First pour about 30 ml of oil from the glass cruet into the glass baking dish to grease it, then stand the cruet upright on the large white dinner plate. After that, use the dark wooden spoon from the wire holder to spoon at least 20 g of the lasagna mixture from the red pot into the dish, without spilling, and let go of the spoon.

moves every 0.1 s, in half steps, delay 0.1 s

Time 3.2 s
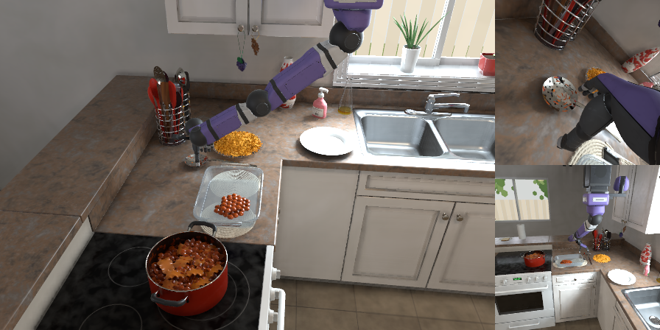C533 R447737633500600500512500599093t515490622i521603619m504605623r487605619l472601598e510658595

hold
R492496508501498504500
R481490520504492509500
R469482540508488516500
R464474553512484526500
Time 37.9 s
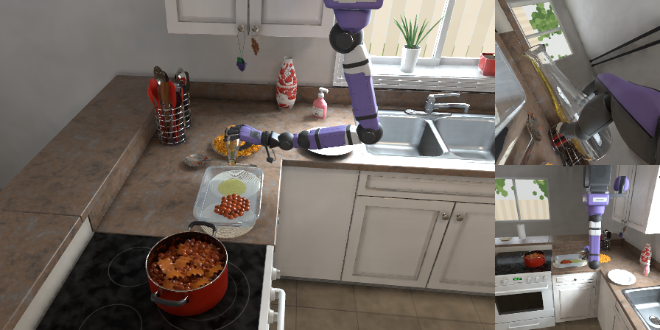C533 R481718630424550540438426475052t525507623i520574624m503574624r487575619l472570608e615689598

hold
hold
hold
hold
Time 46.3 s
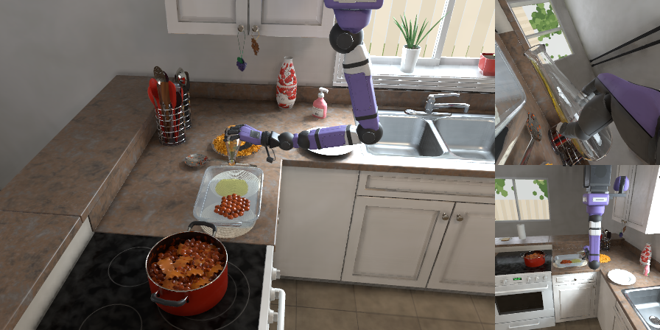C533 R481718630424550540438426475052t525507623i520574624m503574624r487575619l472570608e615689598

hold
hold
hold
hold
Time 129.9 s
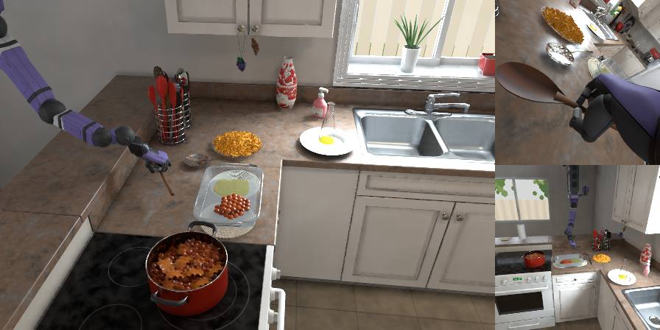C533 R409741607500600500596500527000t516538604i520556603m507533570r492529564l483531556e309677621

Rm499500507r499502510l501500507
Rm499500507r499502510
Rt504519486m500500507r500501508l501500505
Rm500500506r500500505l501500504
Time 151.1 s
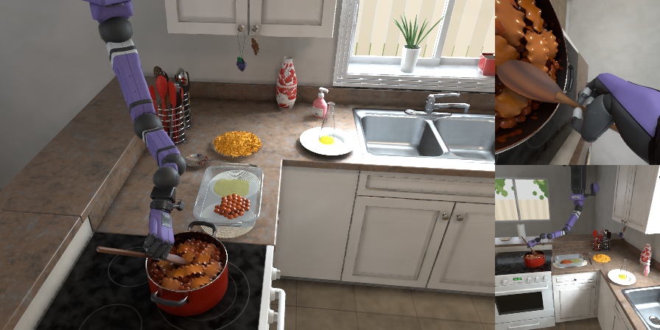C533 R429713459446573459556495417000t516538604i519556603m506531585r491529582l485530569e411671578

R518532519511498490500
R516534520514500487500
R515528516516500485500
R513524514516498484500
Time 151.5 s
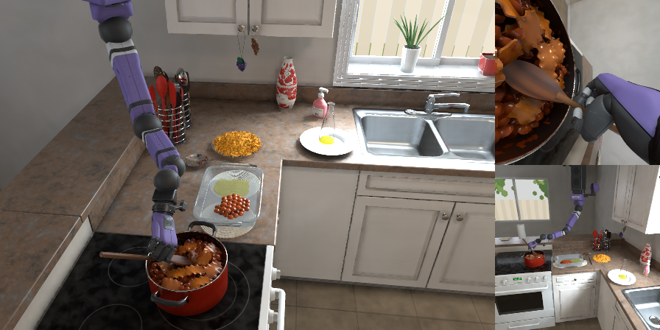C533 R431718462451579463556496417000t516538604i519556603m506531585r491529582l485530569e410672578

R513520514516498484500
R511518515516498484500
R509514513517498482500
R508512510517498482500
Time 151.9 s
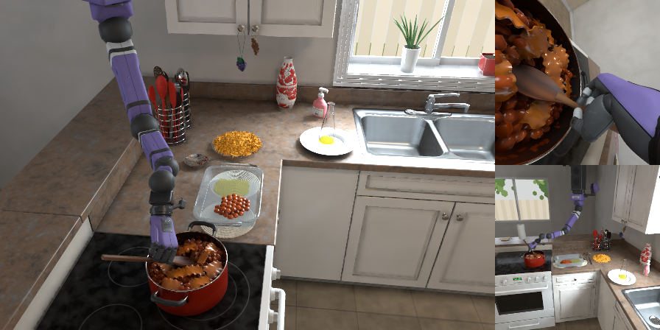C533 R433721463461587471555498417000t515538604i519556603m506531585r491529582l485530569e408672577

R506508508516500484500
R507502506516498484500
R501498504517498482500
R498494501517498482500
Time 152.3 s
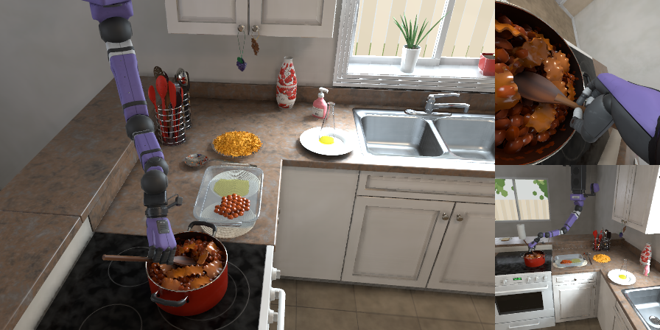C533 R434721464472594481555500417000t515538604i519556603m506531585r491529582l485530569e404671574

R495490497517500482500
R493484494516500484500m500500505r500501506l499500505
R490478491515500483500r500502507
R488474489515498483500m500500505r499503507
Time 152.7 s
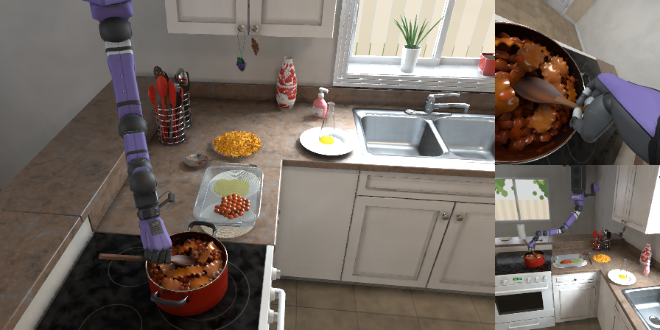C533 R433719464483598491555502417000t516538605i519556603m506531586r491528582l485530570e399668569

R484472488512500486500m499500505r499504508l500500504
R486470488511500488500m499501505r499505509l500500504
R490472491508500492500m500501505l500500504
R490472489506500493500
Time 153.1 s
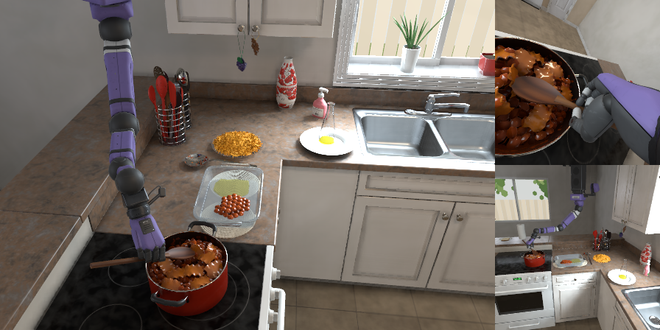C533 R431715462491600499556504417000t517537605i519556604m506531591r491530589l484530576e394662563

R495484495
R497492497
Rr501497502l500501504
Rr501495499
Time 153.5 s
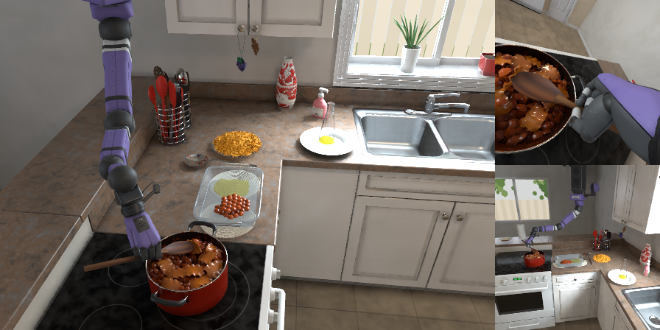C533 R430710461495600502556505417000t518537605i519555604m506531593r490532593l484530579e392659559

Rr501494498l500501504
Rr501496500l499501504
Rr500499503
Rr499503505l500502504
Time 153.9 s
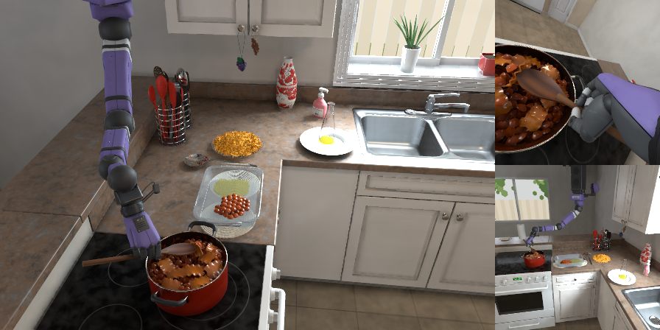C533 R430710461495600502556505417000t518537605i519555603m506531594r492527593l484530583e392659559

hold
hold
hold
hold
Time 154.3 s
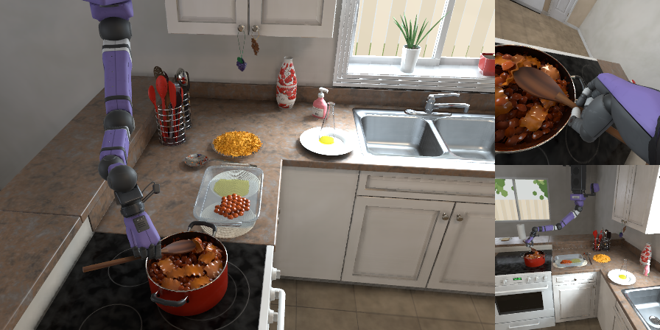C533 R430710461495600502556505417000t518537605i519555603m506531594r491529597l483531586e392659559

hold
hold
hold
hold
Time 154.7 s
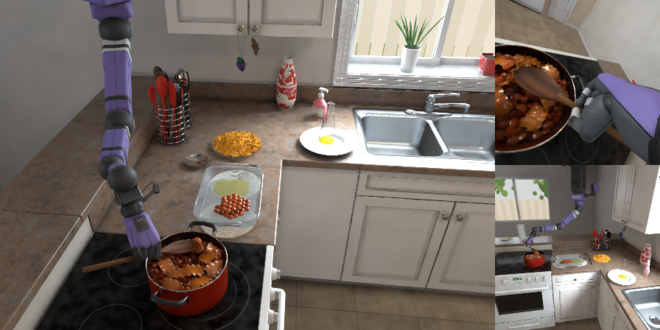C533 R430710461495600502556505417000t518537605i519555603m506531594r491529597l483531586e392659559

hold
hold
hold
hold
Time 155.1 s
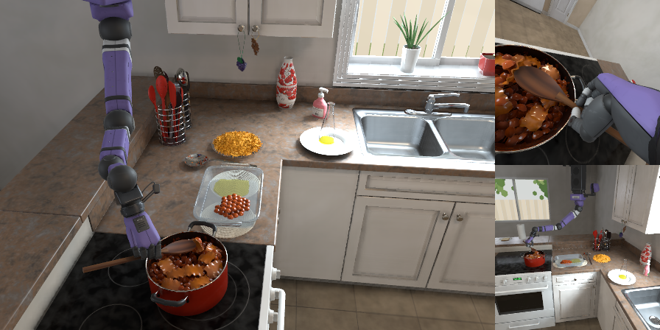C533 R430710461495600502556505417000t518537605i519555603m506531594r491529597l483531586e392659559

hold
hold
hold
hold
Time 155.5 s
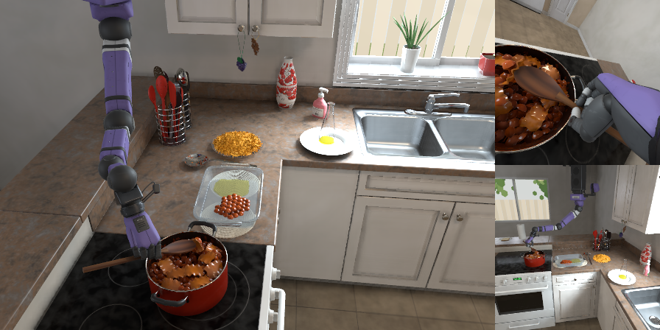C533 R430710461495600502556505417000t518537605i519555603m506531594r491529597l483531586e392659559

hold
hold
hold
hold
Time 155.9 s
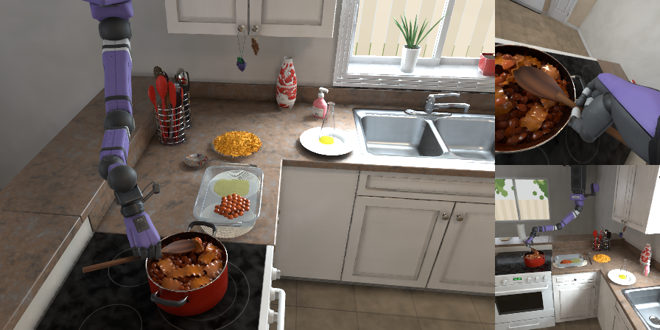C533 R430710461495600502556505417000t518537605i519555603m506531594r491529597l483531586e392659559

hold
hold
hold
hold
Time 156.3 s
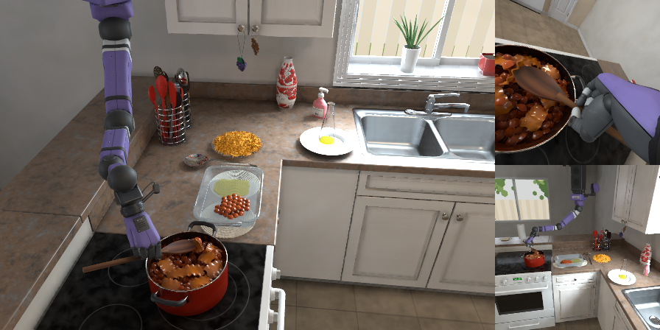C533 R430710461495600502556505417000t518537605i519555603m506531594r491529597l483531586e392659559

hold
hold
hold
hold
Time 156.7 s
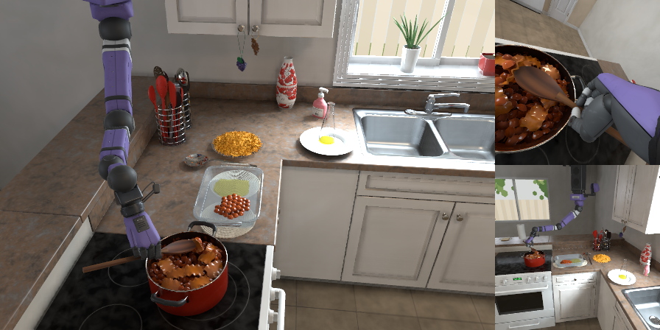C533 R430710461495600502556505417000t518537605i519555603m506531594r491529597l483531586e392659559

hold
hold
hold
hold
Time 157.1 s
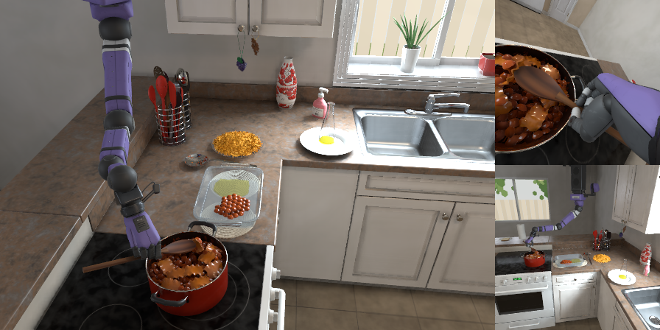C533 R430710461495600502556505417000t518537605i519555603m506531594r491529597l483531586e392659559

hold
hold
hold
hold
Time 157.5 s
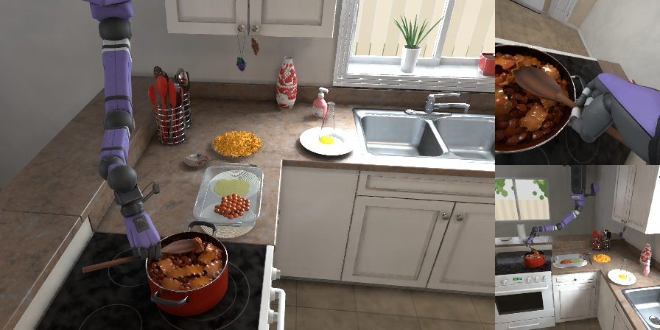C533 R430710461495600502556505417000t518537605i519555603m506531594r491529597l483531586e392659559

hold
hold
hold
hold
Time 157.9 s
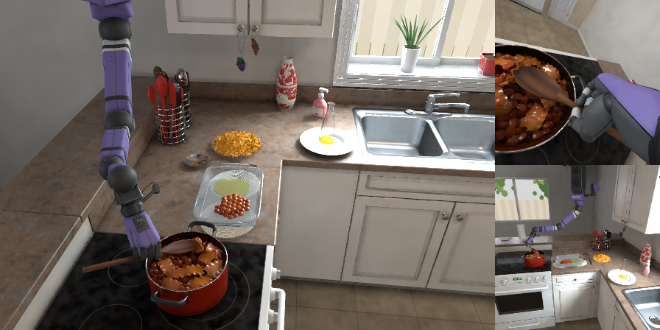C533 R430710461495600502556505417000t518537605i519555603m506531594r491529597l483531586e392659559

hold
hold
hold
hold
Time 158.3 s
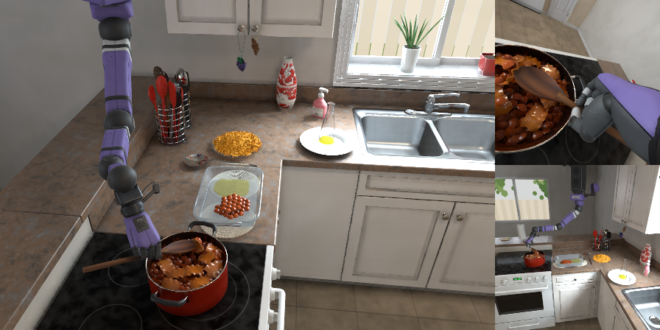C533 R430710461495600502556505417000t518537605i519555603m506531594r491529597l483531586e392659559

hold
hold
hold
hold
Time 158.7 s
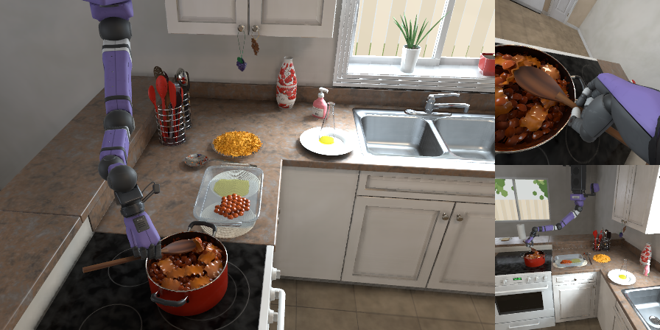C533 R430710461495600502556505417000t518537605i519555603m506531594r491529597l483531586e392659559

hold
hold
hold
hold
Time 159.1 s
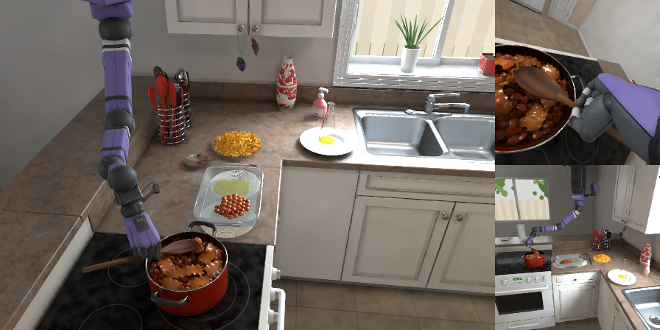C533 R430710461495600502556505417000t518537605i519555603m506531594r491529597l483531586e392659559

hold
hold
hold
hold
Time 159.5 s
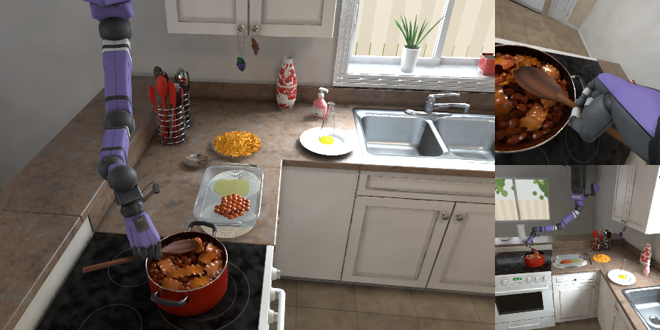C533 R430710461495600502556505417000t518537605i519555603m506531594r491529597l483531586e392659559

hold
hold
hold
hold
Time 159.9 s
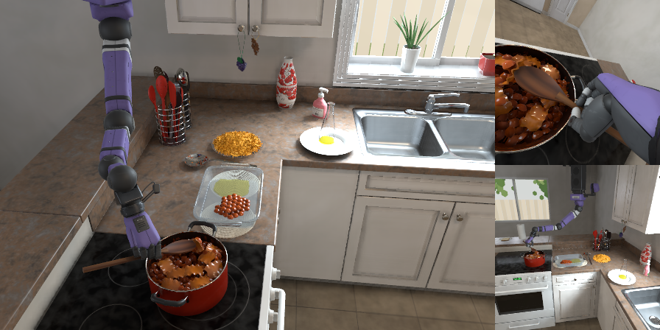C533 R430710461495600502556505417000t518537605i519555603m506531594r491529597l483531586e392659559

hold
hold
hold
hold
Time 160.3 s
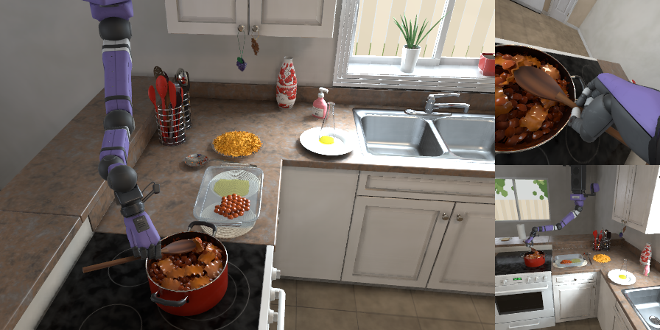C533 R430710461495600502556505417000t518537605i519555603m506531594r491529597l483531586e392659559

hold
hold
hold
hold
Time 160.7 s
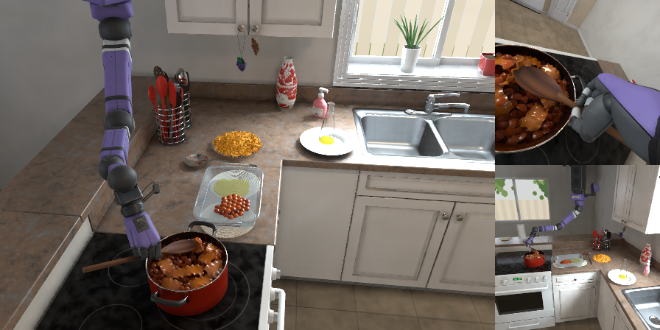C533 R430710461495600502556505417000t518537605i519555603m506531594r491529597l483531586e392659559

hold
hold
hold
hold
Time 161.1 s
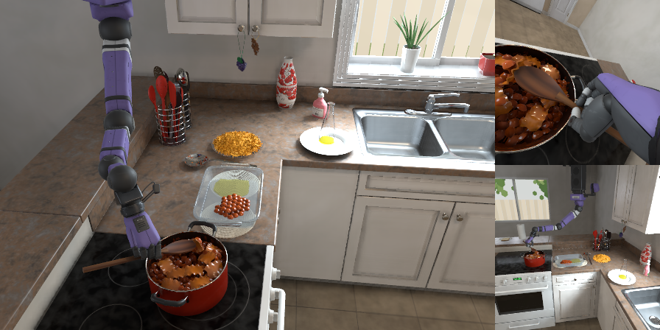C533 R430710461495600502556505417000t518537605i519555603m506531594r491529597l483531586e392659559

hold
hold
hold
hold
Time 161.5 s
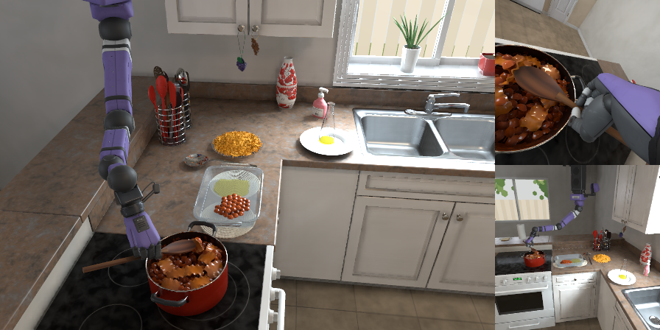C533 R430710461495600502556505417000t518537605i519555603m506531594r491529597l483531586e392659559

hold
hold
hold
hold
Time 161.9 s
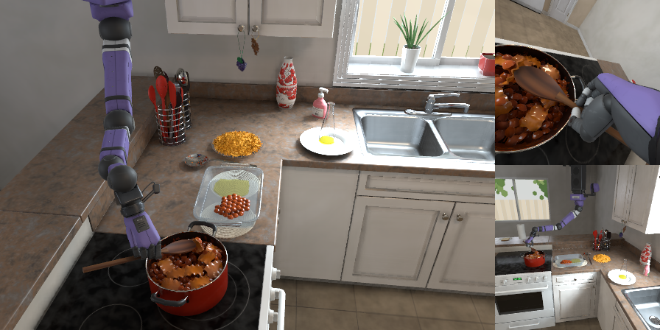C533 R430710461495600502556505417000t518537605i519555603m506531594r491529597l483531586e392659559

hold
hold
hold
hold
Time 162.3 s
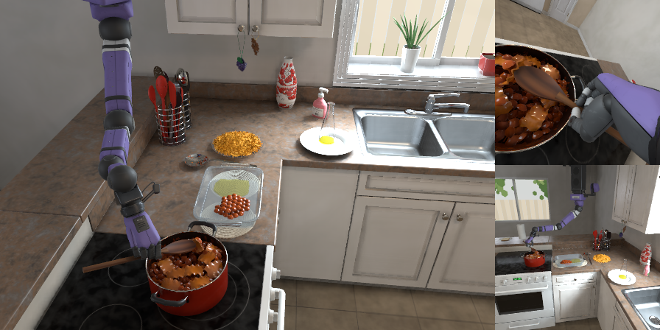C533 R430710461495600502556505417000t518537605i519555603m506531594r491529597l483531586e392659559

hold
hold
hold
hold
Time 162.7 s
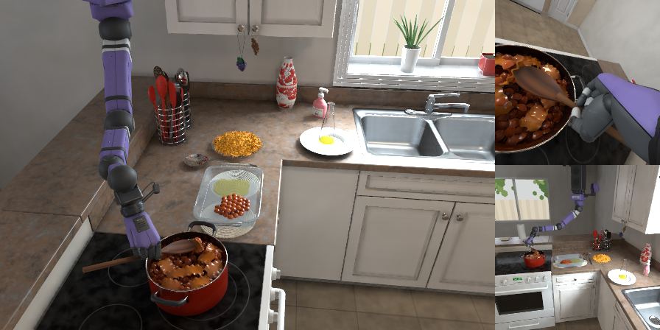C533 R430710461495600502556505417000t518537605i519555603m506531594r491529597l483531586e392659559

hold
hold
R502502500
R503508503501500496500
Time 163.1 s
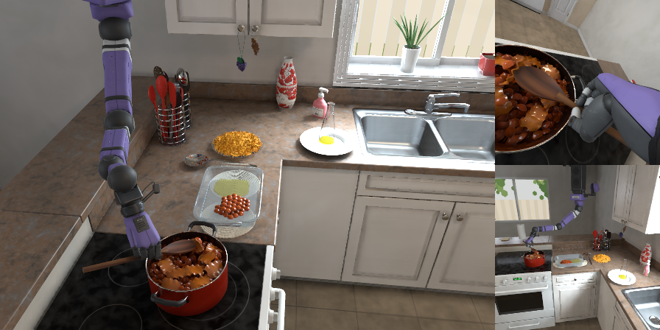C533 R430710461495600502556505417000t518537605i519555603m506531594r491529597l483531586e392659559

R507518506503500495500
R507522506504500493500
R511522505504500493500
R509522504504500493500
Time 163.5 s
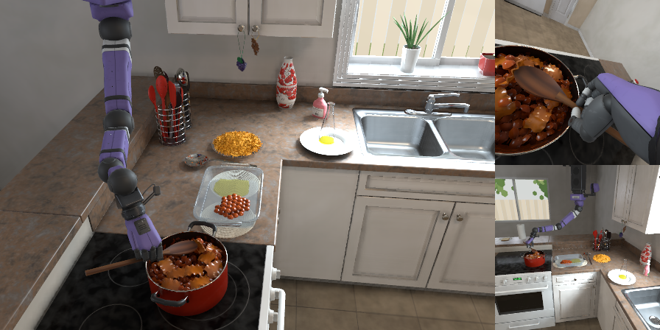C533 R431713462498600504556505418000t518537605i519555603m506531594r491529597l483531586e392658559

R509522504504500493500
R507520504501500494500
R507516504501500494500
R505512503
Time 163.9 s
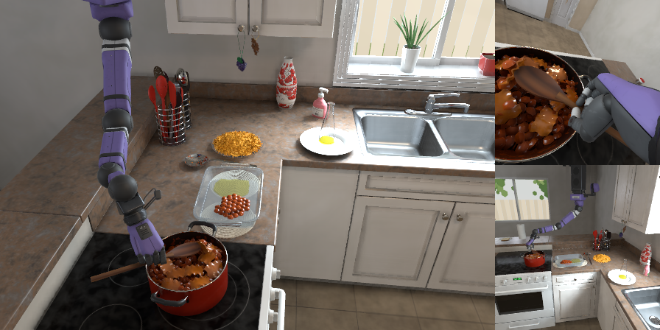C533 R433718463503600506557504418000t518537605i519555603m506531594r491529597l483531586e391657558

hold
hold
hold
hold
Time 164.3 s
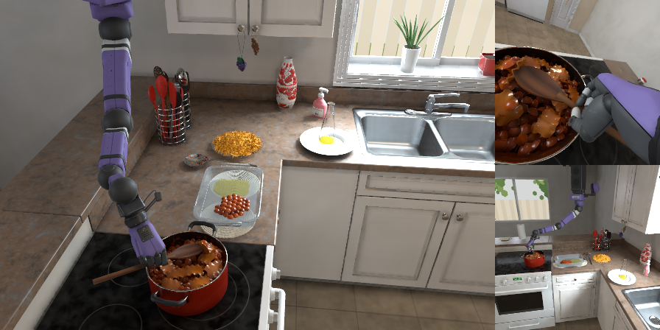C533 R434719463504600507557503418000t518537605i519555603m506531594r491529597l483531586e391657558

hold
R500502500
R500506500
R500510500
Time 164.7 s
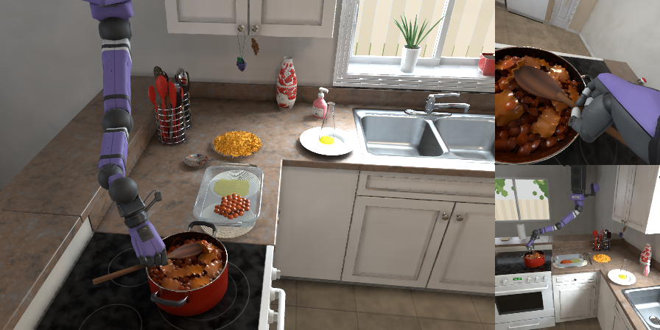C533 R434720463504600507557503418000t518537605i519555603m506531594r491529597l483531586e391657558

R500510500
R500510500
R500510500
R500510500
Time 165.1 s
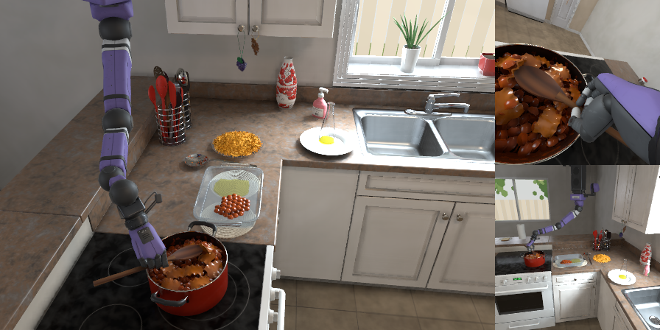C533 R434722463504600507557503418000t518537605i519555603m506531594r491529597l483531586e392657558

R500510500
R500512500
R500512500
R500510500
